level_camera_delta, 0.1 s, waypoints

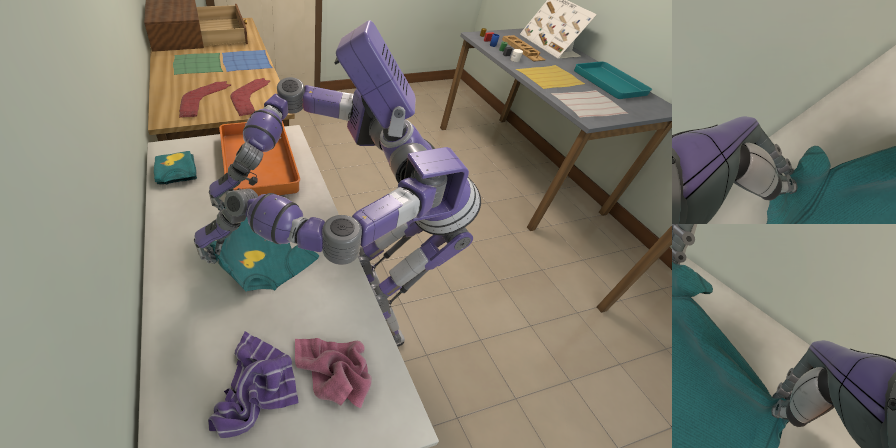R -332 960 1000, 0 100 0, -96 0 -28, 0, tips 16 37 125, 21 50 126, 6 49 125, -12 47 122. L -314 917 765, 0 100 -1, 96 0 28, 0, tips 17 -37 125, 22 -51 126, 5 -48 126, -12 -48 122. Base. Camera 1034, 4 71 70, 100 -5 0

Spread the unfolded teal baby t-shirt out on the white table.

R500498500500500500500t504535482i497478489m499491495r500501500 L500498500501500500500t502463481i496522489m500511494r500500500 B501499500
